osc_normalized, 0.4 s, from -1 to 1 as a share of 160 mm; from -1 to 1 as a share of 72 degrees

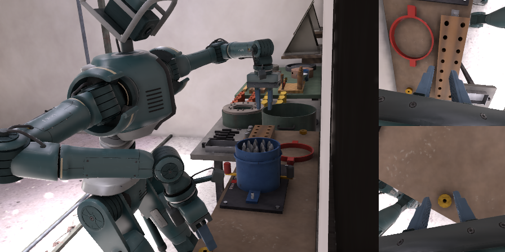R 350 -352 46, 26 22 -94, 66 -76 0, 44. L 391 302 171, 0 1 -100, -99 14 0, 30. Base. Camera 585 -1039 540, -33 90 -30, 94 32 -8

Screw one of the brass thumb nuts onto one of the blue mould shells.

[-0.012, -0.083, -0.040, 0.003, -0.004, 0.015, 0.21, 0.000, 0.000, 0.000, 0.000, 0.000, 0.000, 0.46, 0.000, 0.000, 0.000]
